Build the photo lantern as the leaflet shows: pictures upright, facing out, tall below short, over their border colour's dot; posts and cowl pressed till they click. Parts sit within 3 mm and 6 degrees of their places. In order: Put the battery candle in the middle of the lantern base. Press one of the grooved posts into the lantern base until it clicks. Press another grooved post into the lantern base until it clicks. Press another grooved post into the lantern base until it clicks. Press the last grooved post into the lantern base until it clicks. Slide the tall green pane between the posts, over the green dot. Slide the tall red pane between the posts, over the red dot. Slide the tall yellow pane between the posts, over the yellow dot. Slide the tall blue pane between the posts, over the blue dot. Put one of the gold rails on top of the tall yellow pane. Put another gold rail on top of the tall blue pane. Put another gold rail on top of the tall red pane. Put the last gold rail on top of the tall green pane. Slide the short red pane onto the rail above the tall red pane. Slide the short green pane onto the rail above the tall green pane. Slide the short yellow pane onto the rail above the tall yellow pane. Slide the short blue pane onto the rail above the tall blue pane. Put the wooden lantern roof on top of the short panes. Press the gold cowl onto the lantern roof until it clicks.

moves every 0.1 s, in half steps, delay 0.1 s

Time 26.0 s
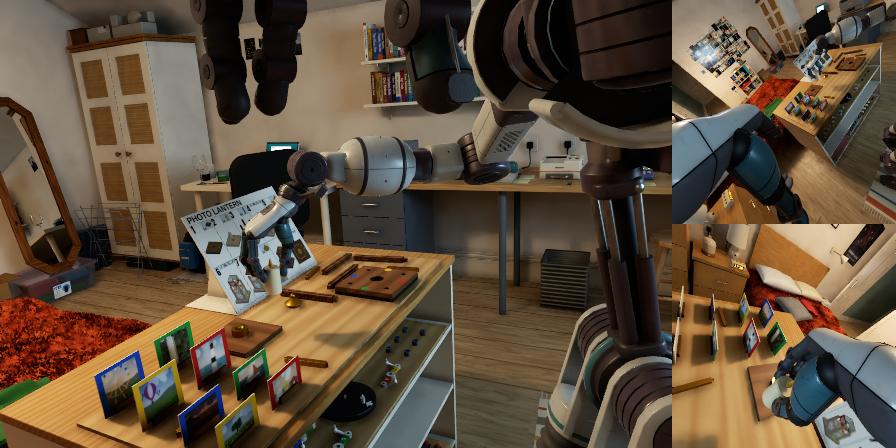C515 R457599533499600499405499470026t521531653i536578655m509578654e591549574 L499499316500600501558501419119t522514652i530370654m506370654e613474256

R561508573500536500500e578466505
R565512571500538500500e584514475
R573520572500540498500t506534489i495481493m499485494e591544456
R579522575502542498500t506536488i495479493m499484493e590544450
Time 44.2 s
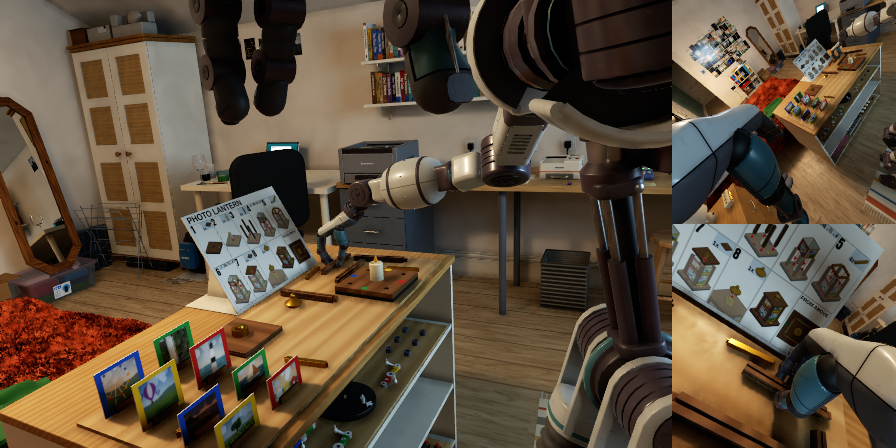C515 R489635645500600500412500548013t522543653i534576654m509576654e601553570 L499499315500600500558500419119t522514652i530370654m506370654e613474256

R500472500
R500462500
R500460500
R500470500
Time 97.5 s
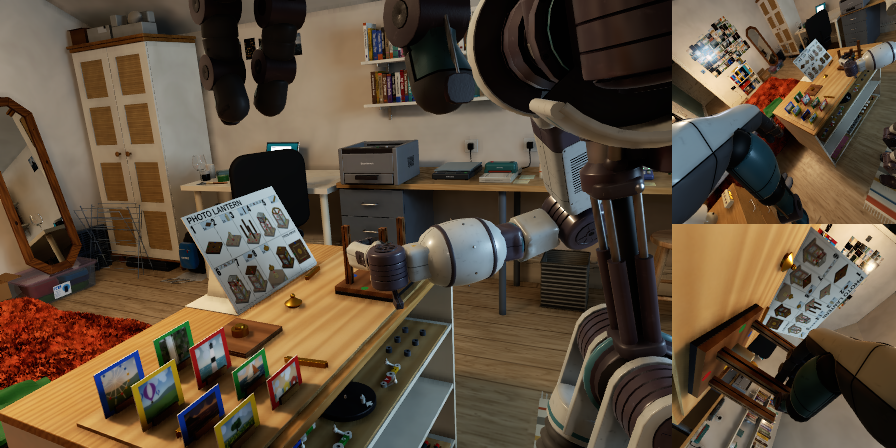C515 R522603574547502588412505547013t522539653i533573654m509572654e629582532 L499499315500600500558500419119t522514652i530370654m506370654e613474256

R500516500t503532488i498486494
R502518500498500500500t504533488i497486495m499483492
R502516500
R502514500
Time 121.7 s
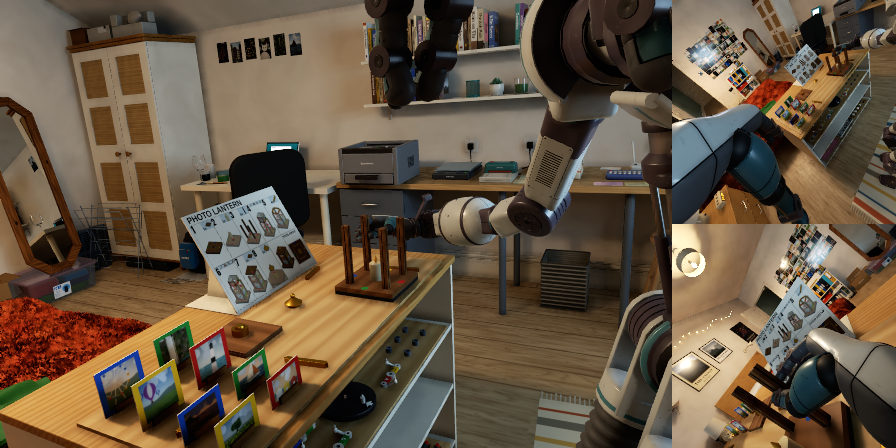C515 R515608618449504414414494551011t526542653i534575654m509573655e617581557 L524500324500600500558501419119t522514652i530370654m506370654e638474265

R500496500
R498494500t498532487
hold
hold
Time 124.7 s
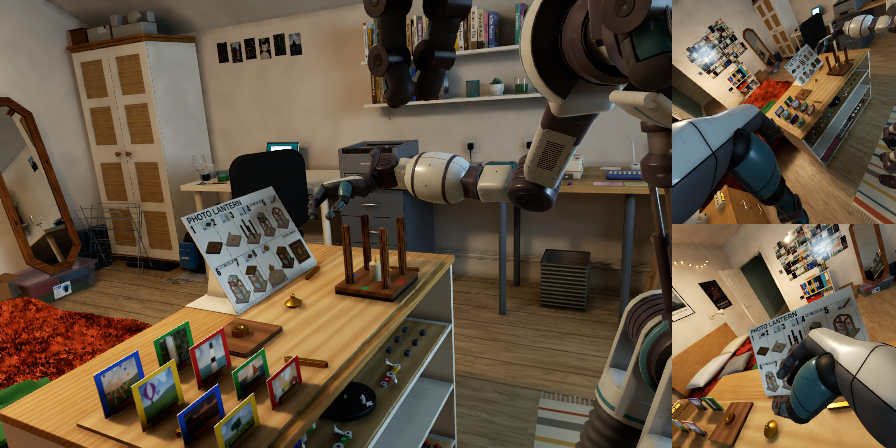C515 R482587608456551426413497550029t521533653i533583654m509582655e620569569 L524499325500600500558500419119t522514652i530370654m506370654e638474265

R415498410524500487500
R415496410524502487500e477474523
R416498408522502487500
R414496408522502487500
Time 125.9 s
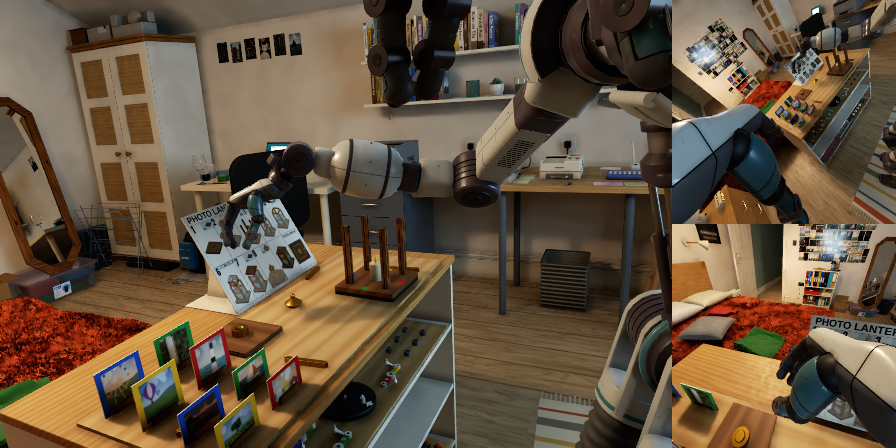C515 R432587555477588460412499548029t521533653i533583654m509582655e583563570 L524499325500600500558500419119t522514652i530370654m506370654e638474265

R435520398524500487500
R442526395524500487500
R444528394524500487500
R444530392524500487500
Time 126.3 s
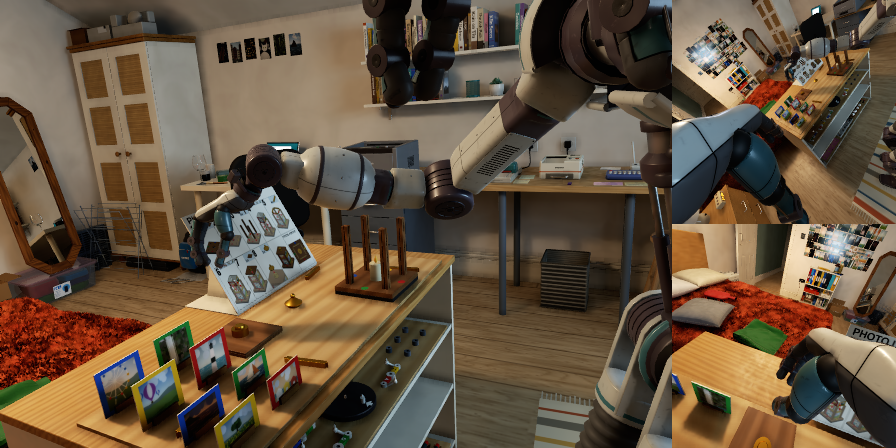C515 R419592535485596475412499548029t521533653i533583654m509582655e563566559 L524499325500600500558500419119t522514652i530370654m506370654e638474265

R444532394524500485500
R444532394522500487500
R445534398522500487500
R457540413520500489500
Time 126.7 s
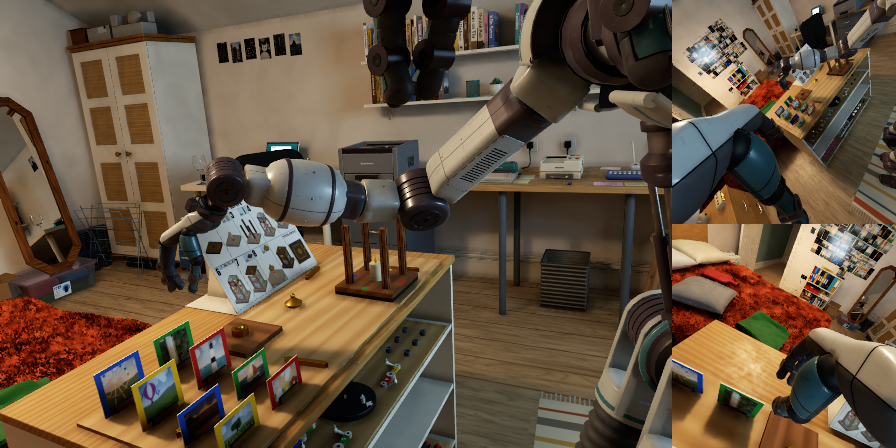C515 R408598514494599490412500548029t521533653i533583654m509582655e545568544 L524499325500600500558500419119t522514652i530370654m506370654e638474265

R466544435515500492500e449496445
R482542465
R494532485504500499500
R500516500
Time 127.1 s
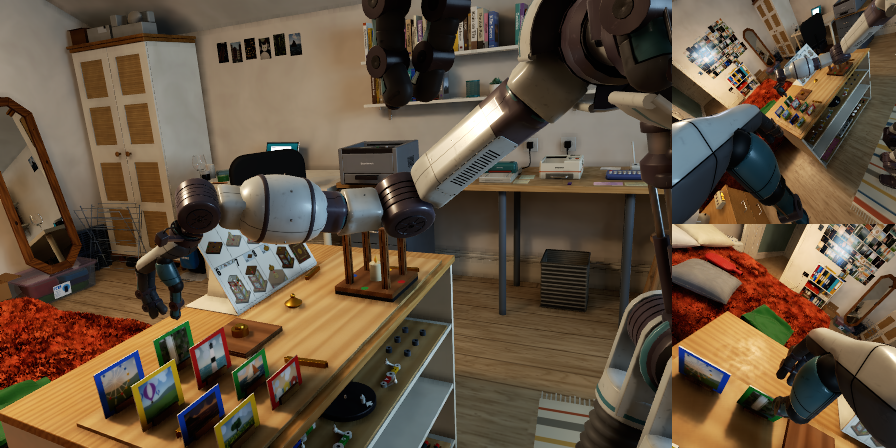C515 R402606503500600499412501548029t521533653i533583654m509582655e533567532 L524500324500600500558500419119t522514652i530370654m506370654e638474265

hold
R500502500
hold
hold
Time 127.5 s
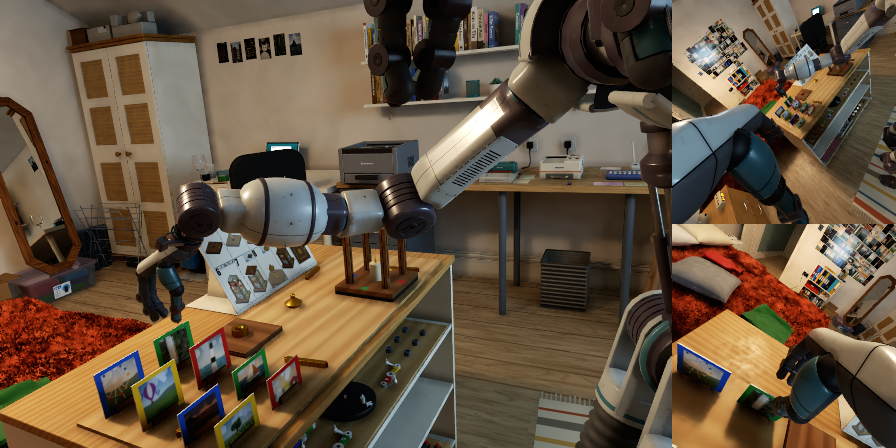C515 R402608503500600499412500548029t521533653i533583654m509582655e533568531 L524499325500600500558500419119t522514652i530370654m506370654e638474265

hold
R502508500t500503500i500499500m500498500
R504518501500500502500t500502500i500501500m500499500
R506534499t500507499i500498500m500497499
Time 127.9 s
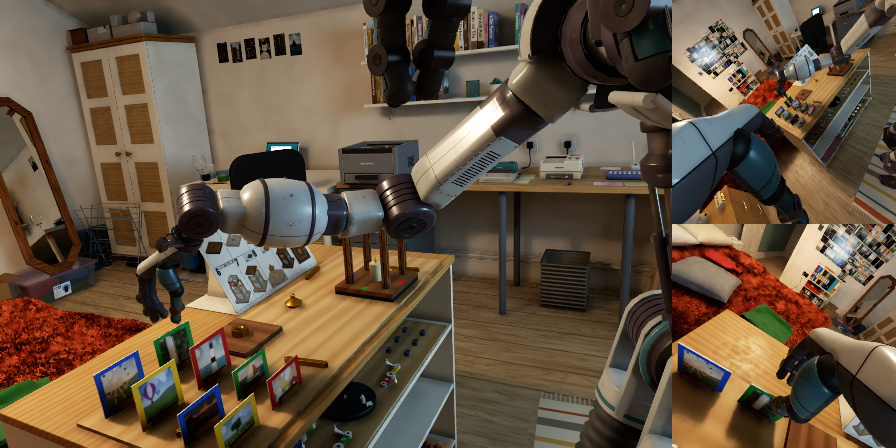C515 R402609503500600499412500548027t521535653i533582654m509581655e533568531 L524499325500600500558500419119t522514652i530370654m506370654e638474265

R506546499500498502500t500502500i500499500m500498500
R504554499t500501500i501500500m500499500
R502552500t501506498i500497499m500497499
R500540500t500499500i500498500m501500500
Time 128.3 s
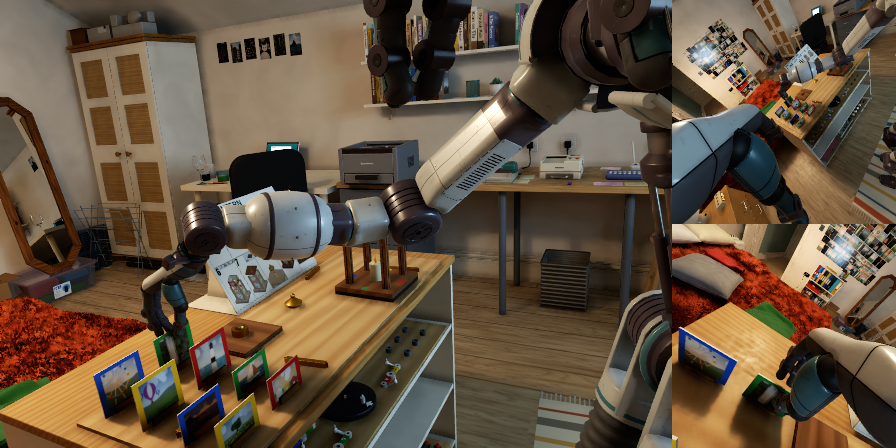C515 R403618503499600499412500548022t521538653i534582654m509580654e536571530 L524499325500600500558500419119t522514652i530370654m506370654e638474265

R500526500
Rm500501501
hold
hold
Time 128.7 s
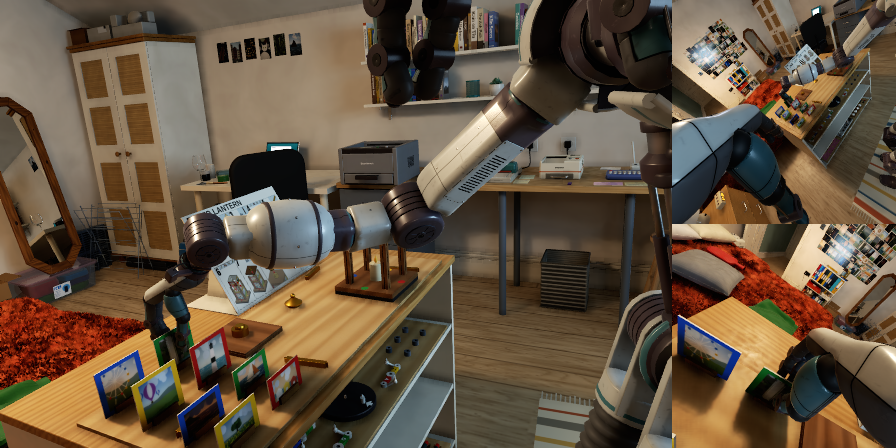C515 R403622503499600499412499548022t521537653i533580654m509579655e537573529 L524499325500600500558500419119t522514652i530370654m506370654e638474265

R500500500
hold
Rt500503500i500497500m500496500
Rt500505500i500496500m500494500
Rt500505500i500496500m500494500
Rt500504500i500496500m500494500
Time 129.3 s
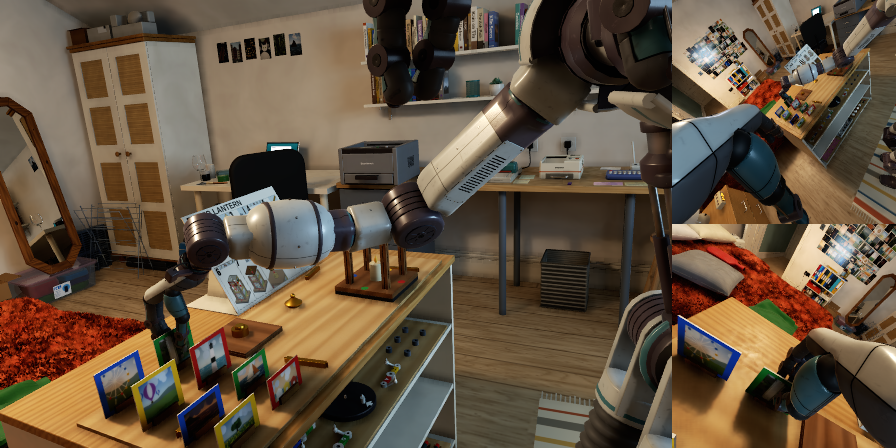C515 R403623503499600499412499548015t521540653i533576654m509575655e537573529 L524499325500600500558500419119t522514652i530370654m506370654e638474265

Rt500504500i500496500m500494500
Rt500504500i500495500m500494499
Rt500504500i500495500m500494499
Rt500504500i500495500m500496500
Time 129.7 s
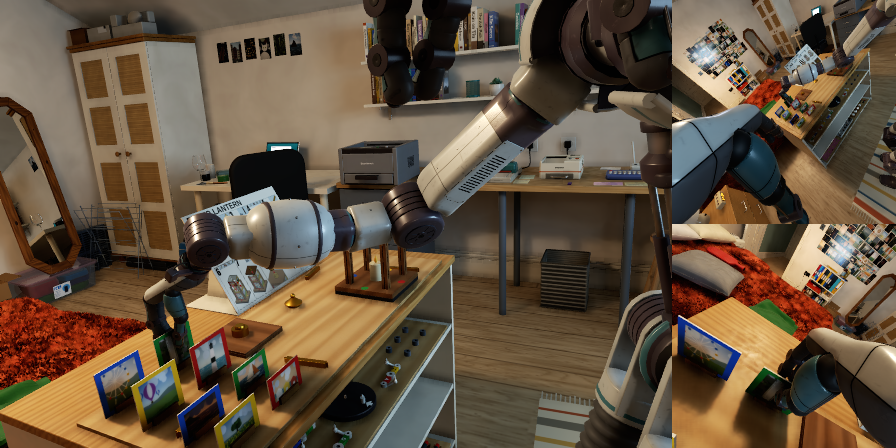C515 R403623503499600499412499548004t522545653i534571655m509567654e537573529 L524499325500600500558500419119t522514652i530370654m506370654e638474265

Rt500499500i500495500m500500501
Rt500502500i500499500m500499500
Rt501510497i499497498m499495497
Rt502519493i498494497m499491495
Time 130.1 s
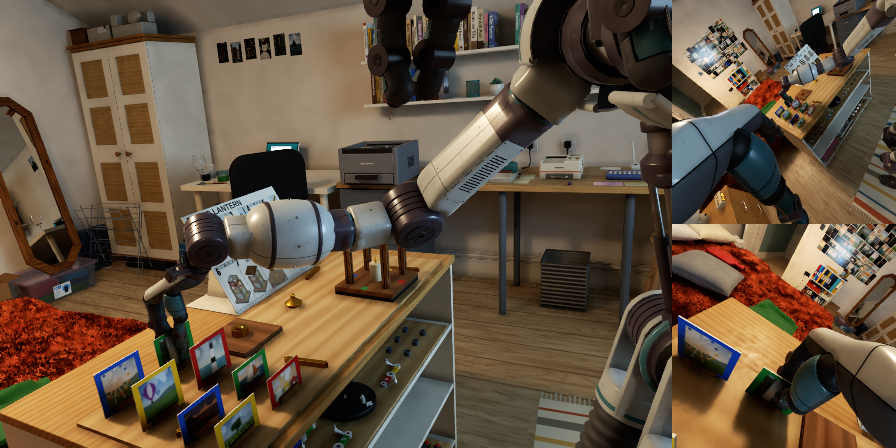C515 R403622503499600499412499548000t522546654i534567655m509566655e537573529 L524499325500600500558500419119t522514652i530370654m506370654e638474265

Rt502523491i498491496m499488494
hold
R500496500
R500492500
R500482500m498488494
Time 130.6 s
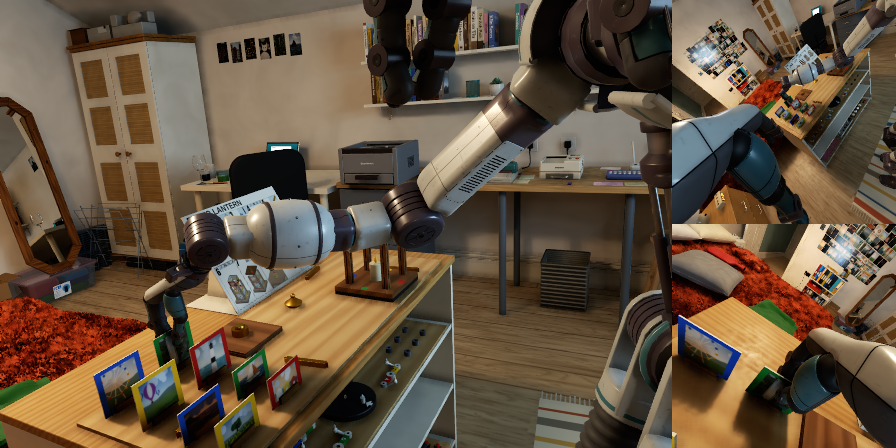C515 R403622503499600499412499548000t522548653i533566654m510565655e537573529 L524499325500600500558500419119t522514652i530370654m506370654e638474265

R500472500
R500466500e493486509
R500470500e493488509
R500480500
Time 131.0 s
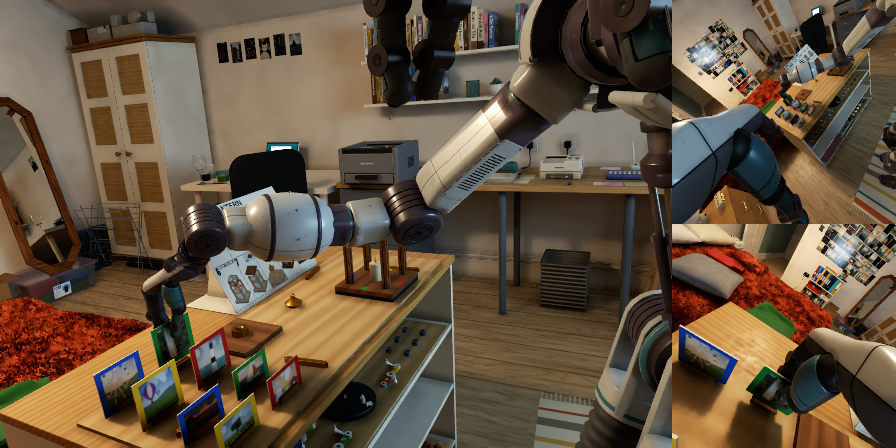C515 R403617503499600499412499548000t522548653i533566654m510565654e537571530 L524499325500600500558501419119t522514652i530370654m506370654e638474265

hold
hold
hold
hold
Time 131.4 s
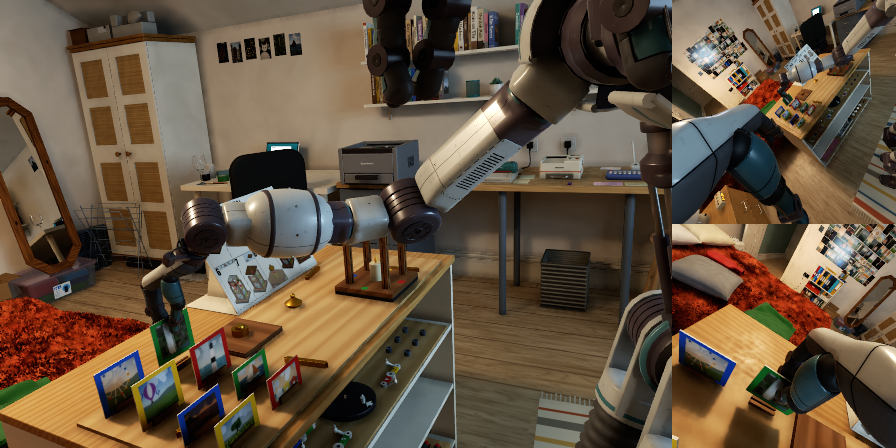C515 R403615503499600499412499548000t522548653i533566654m510565654e536570531 L524499325500600500558500419119t522514652i530370654m506370654e638474265

hold
R502500502500502500500
R505498505500504500500
R511494510500508500500
R524488517500514500500
R539482527502524498500
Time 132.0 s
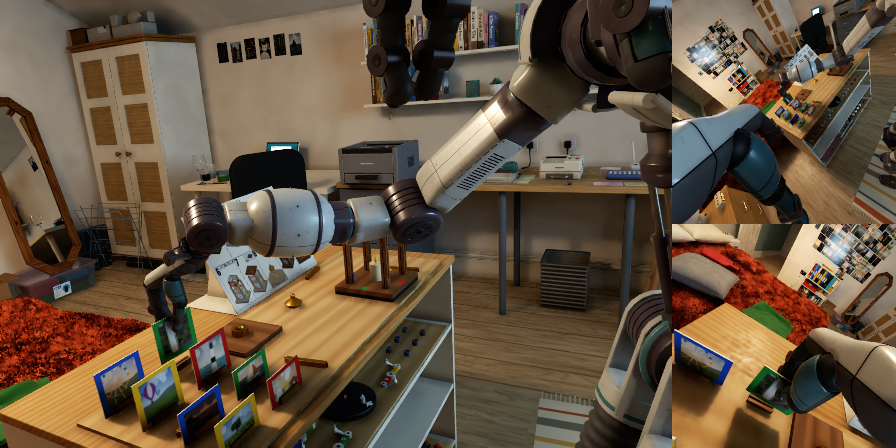C515 R405614504499600499414499551000t522548653i533566654m510565654e537571531 L524499325500600500558500419119t522514652i530370654m506370654e638474265

R553478539502532498500
R559472544504536499500
R564474549504540497500
R564472547503540496500e522506519
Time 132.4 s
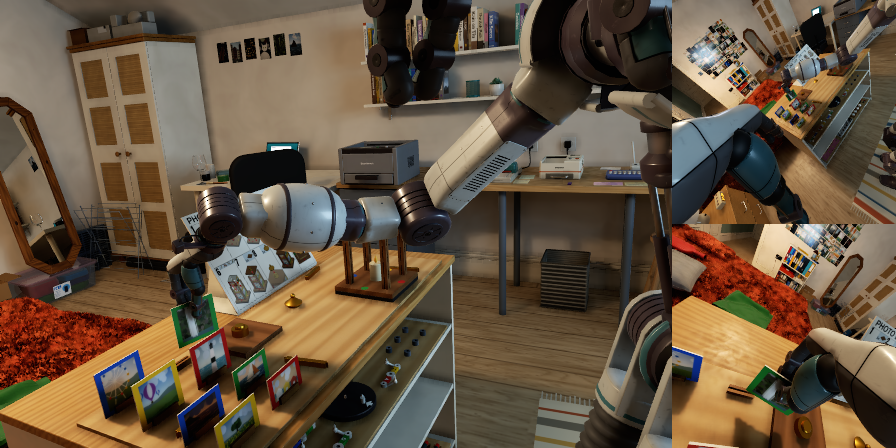C515 R416610512499600501427499569000t522548653i533566654m510565654e542573534 L524499325500600500558501419119t522514652i530370654m506370654e638474265

R564472549503540496500e522504519
R562472549504540497500e520504515
R562470549504540497500e517504510
R564472547504540497500e517504510
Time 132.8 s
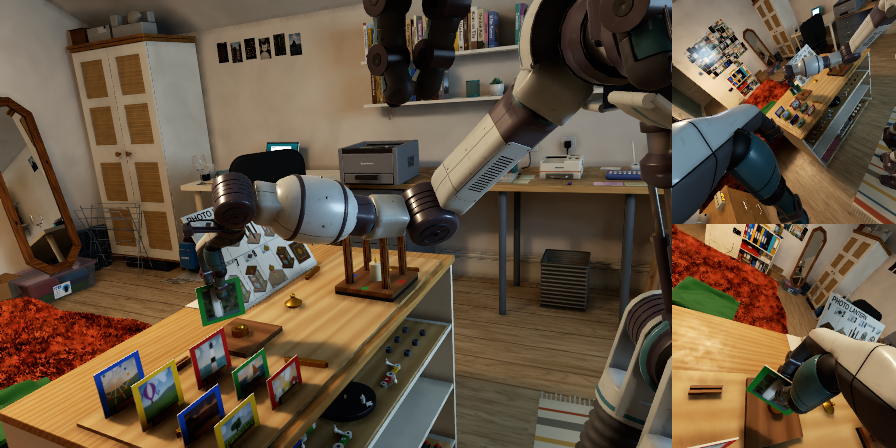C515 R428604522500600502449498586000t522548653i533566654m510565654e547575538 L524499325500600500558501419119t522514652i530370654m506370654e638474265

R564472547504540497500e517504510
R561472545504540497500
R544480534503530496500e510516487
R527488522501518496500e507528465
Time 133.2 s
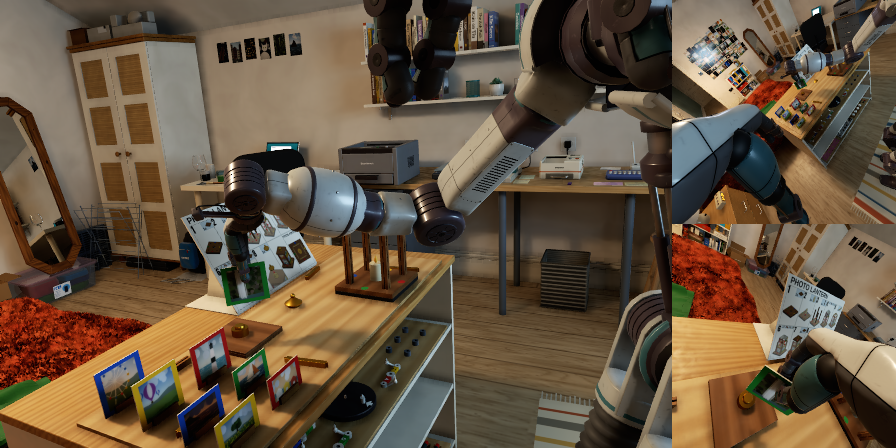C515 R441598531502600504474497597000t522548653i533566654m510565654e552576540 L524499325500600500558501419119t522514652i530370654m506370654e638474265

R511486508500510500500e501550419
R509486507502510500500e498570368
R521496509503512496500e500568353
R528502514505514495500i499493497m498488493e502542399
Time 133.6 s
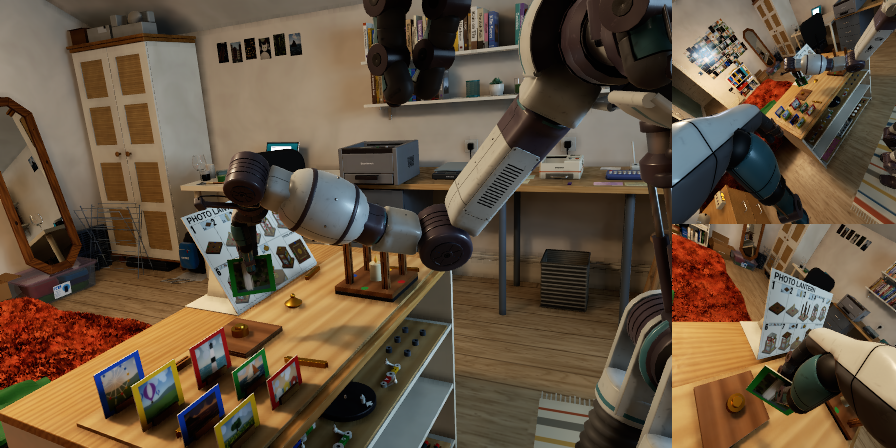C515 R444595534502600503482498598000t522548653i533566654m510565654e553586525 L524499325500600500558500419119t522514652i530370654m506370654e638474265

R526494518504514497500e501518446
R536486529504522499500e497518433
R551478539504534499500e487520399
R561474545504540499500e481514386
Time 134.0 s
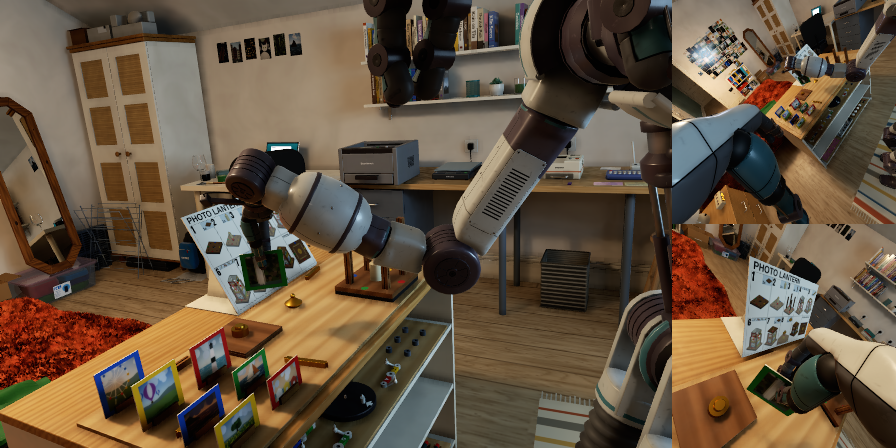C515 R451594540503600503496497600000t522548653i534566654m509564654e553592508 L524499325500600500558500419119t522514652i530370654m506370654e638474265

R561472543504540497500e475502400
R561472545506540497500e471494417
R562472547506540497500e469488431
R564472549504538497500e471484446
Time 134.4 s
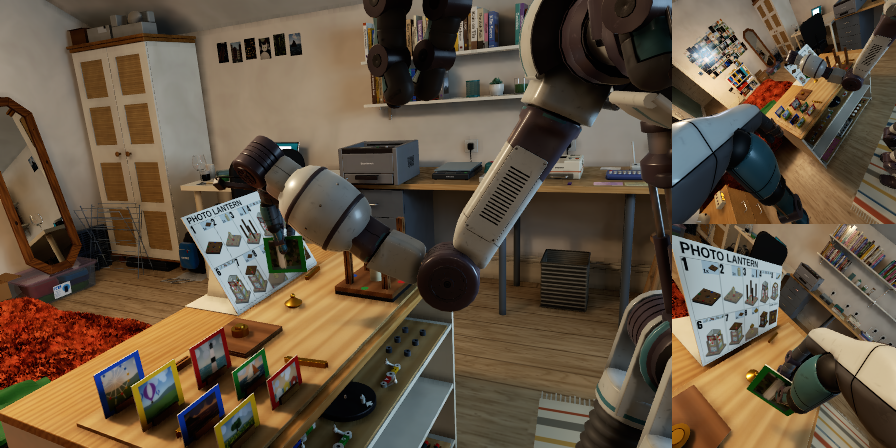C515 R464588549505600504524495597000t522549653i534566654m509564654e548593488 L524499324500600500558500419119t522514652i530370654m506370654e638474265

R564470551504534497500e473482462
R569468554504526497500e482488483
R575468557503518496500e494498503
R581462561502510498500e505504523
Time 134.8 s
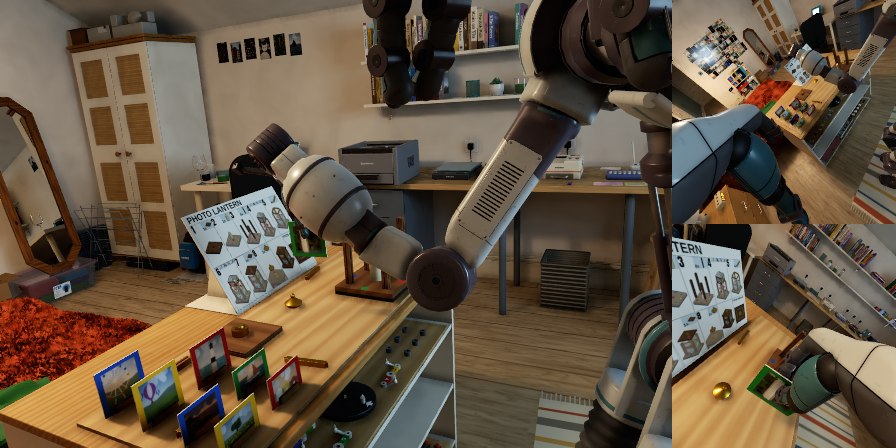C515 R478582559507600504544494590000t522548653i534566654m509564654e543591479 L524499325500600500558500419119t522514652i530370654m506370654e638474265

R584460566e514508534
R588460568
R586462566
R582464564
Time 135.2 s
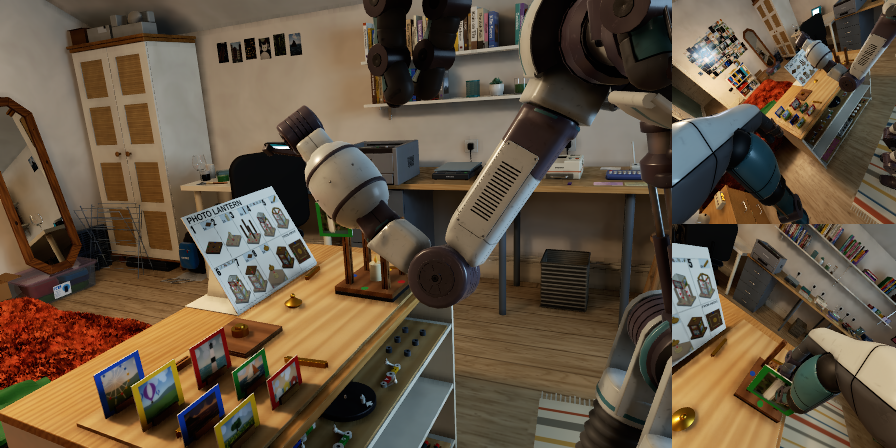C515 R495574573507600504547493588000t522549653i534566654m509564654e545592485 L524499325500600500558501419119t522514652i530370654m506370654e638474265

R577470559e506500529
R560486546e504500513
R540500530
R520510515
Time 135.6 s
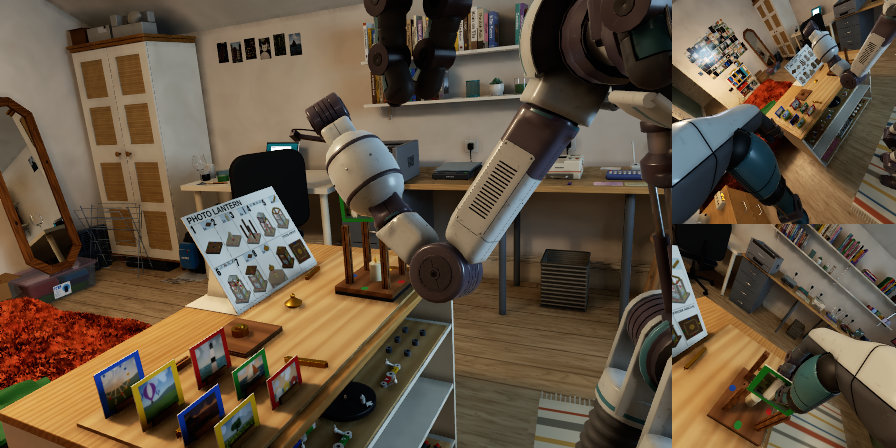C515 R509570583507600504547493588000t522549653i534566654m509564654e547593491 L524499325500600500558501419119t522514652i530370654m506370654e638474265

R507514505
hold
hold
R498500500
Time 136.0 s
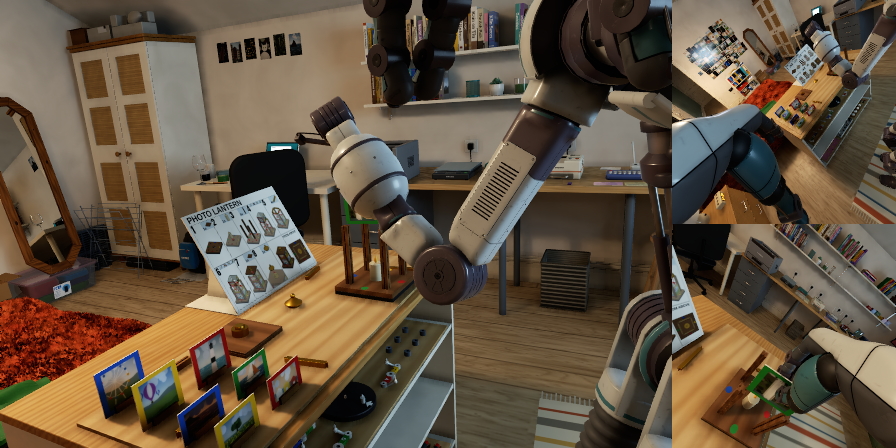C515 R511572584508600504547492588000t522549653i534566654m509564654e550594491 L524499325500600500558500419119t522514652i530370654m506370654e638474265

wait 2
R502500500500498500500
R504500501502496502500
R506500499502496502500
R504500499502496502500
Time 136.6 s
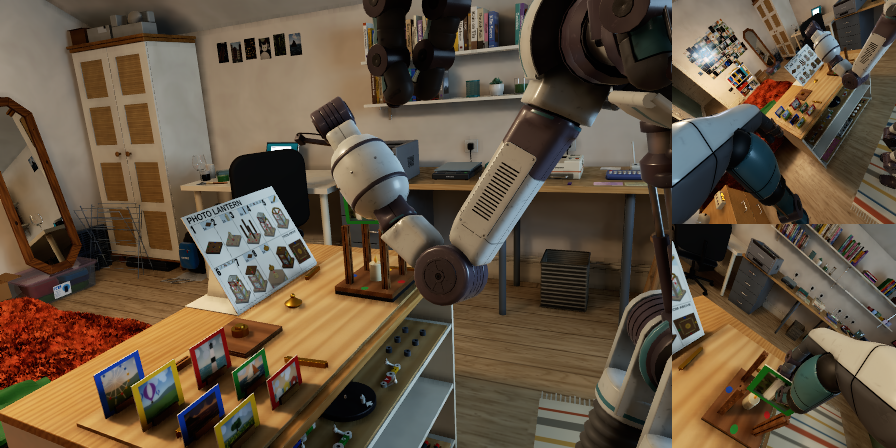C515 R511572585507600505545492589000t522549653i534566654m509564654e550594491 L524499325500600500558500419119t522514652i530370654m506370654e638474265

hold
hold
R502504500500498500500
R502506500
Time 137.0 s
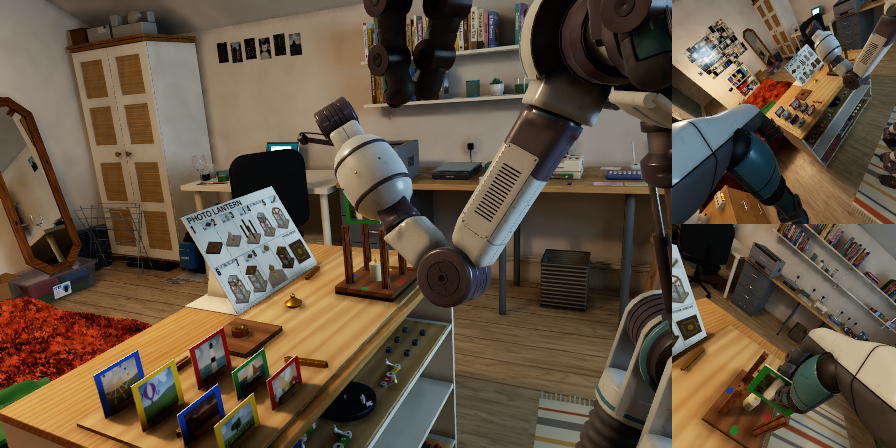C515 R512572584506600506544492589000t522549653i534566654m509564654e551595491 L524499325500600500558500419119t522514652i530370654m506370654e638474265

R502510500
R500510500
R498510502
R496506501
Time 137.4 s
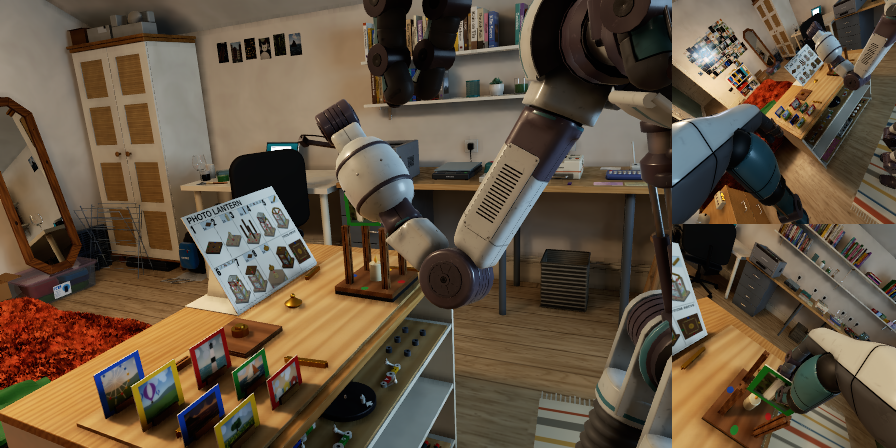C515 R512574585506600506543492590000t522549653i534566654m509564654e552595490 L524499325500600500558500419119t522514652i530370654m506370654e638474265

R498506502
R500508500502500502500
R506510497503500506500e521512497
R509508495505500509500e530516500
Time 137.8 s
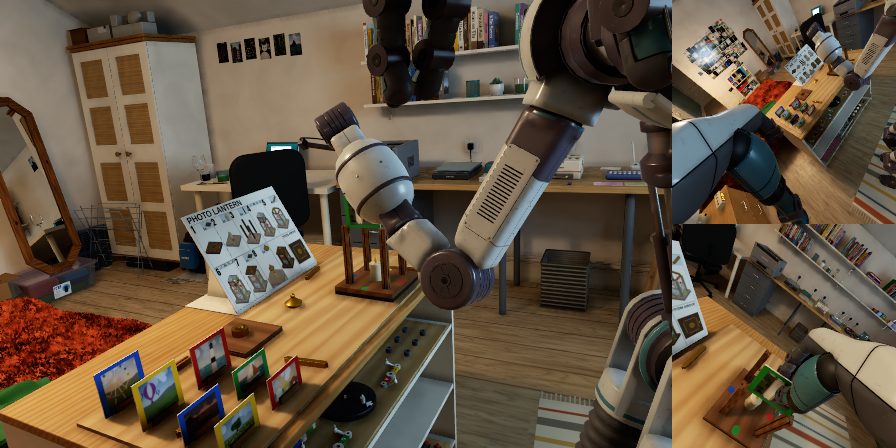C515 R511575585506600506543492590000t522548653i534566654m509564654e553596489 L524499325500600500558500419119t522514652i530370654m506370654e638474265

R506506497503500506500e524512501
hold
hold
hold
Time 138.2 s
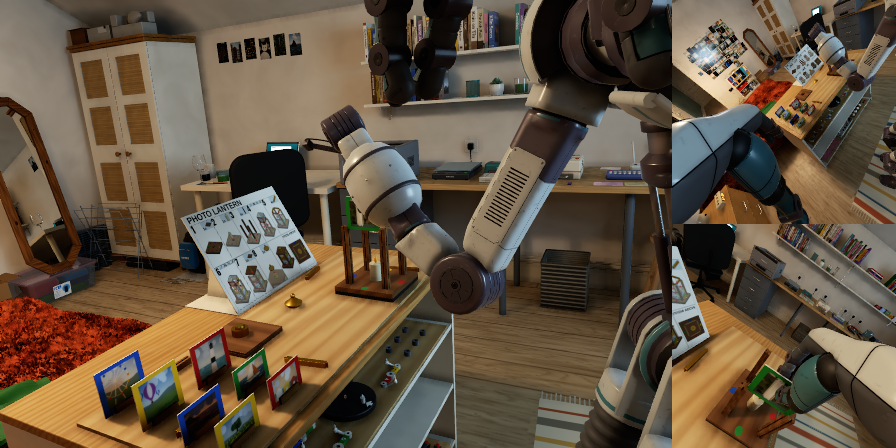C515 R512576584501600508544492590000t522548653i534566654m509564654e557598489 L524499325500600500558501419119t522514652i530370654m506370654e638474265

hold
R500506500
R500516500
R500538498e532516500
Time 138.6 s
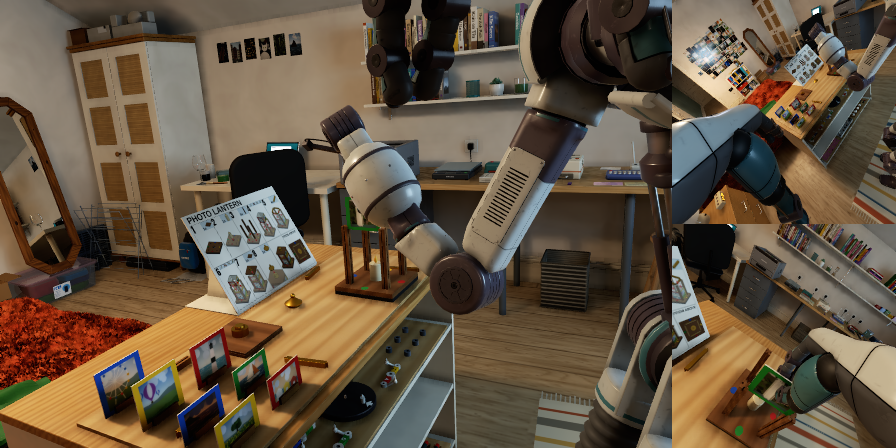C515 R512577584502600508544492590000t522548653i534566654m509564654e557598489 L524499325500600500558500419119t522514652i530370654m506370654e638474265

R500558498e546522500
R502578500e559526498
R500584500e556522489
R500590500e562520492
